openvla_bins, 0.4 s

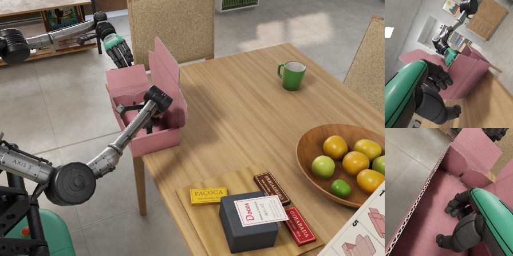R -146 7 1238, -2 76 65, -33 -62 71, 43, tips 15 17 125, 21 75 126, 4 75 125, -13 75 122, -28 78 109. L -250 -214 1383, 48 86 16, -15 -10 98, 40, tips 15 -19 125, 21 -74 125, 4 -73 125, -13 -75 122, -27 -77 110. Base. Camera 1591, 3 -76 -65

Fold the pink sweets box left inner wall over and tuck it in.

128 128 128 128 128 128 124 128 128 128 128 128 128 128 128 128 128 128 128 128 128 128 148 137 74 165 108 131 160 128 131 127 128 125 128 128 121 128 128 125 128 128 125 128 128 128 128
